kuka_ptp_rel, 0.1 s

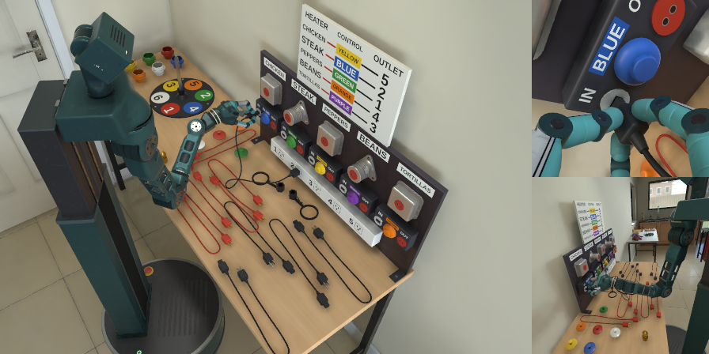R joints -65 9 111 108 36 58, 429 420 189, 79 45 -42, -37 -20 -91, 16, tips 0 -6 150, 18 10 151, -18 11 151. Torso joints 615. Base. Camera 362 -954 1308, 6 68 -73, 100 -8 1

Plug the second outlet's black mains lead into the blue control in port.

PTP_REL {A1 0.41, A2 0.51, A3 -0.78, A4 0.03, A5 -0.41, A6 0.24}
GRIP(0.0)
